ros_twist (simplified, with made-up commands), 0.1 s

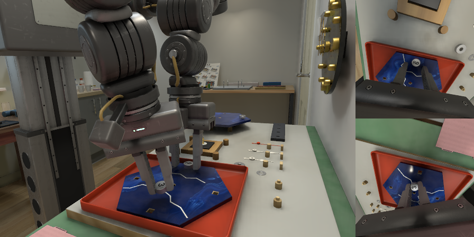R 526 -144 60, 4 23 -97, -80 -57 -17, 17. L 501 -31 47, 1 -7 -100, 98 18 0, 36. Base. Camera 737 -382 234, -57 79 -22, 82 57 -5

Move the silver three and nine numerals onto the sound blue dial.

right_twist: {linear: {x: -0.011, y: 0.071, z: -0.014}, angular: {x: 0.56, y: -0.52, z: 1.15}}
right_gripper: {position: 0.000}
left_twist: {linear: {x: 0.006, y: 0.019, z: -0.025}, angular: {x: 0.13, y: 0.00, z: 0.01}}
left_gripper: {position: 0.036}
cmd_vel: {linear: {x: 0.000, y: 0.000}, angular: {z: 0.00}}
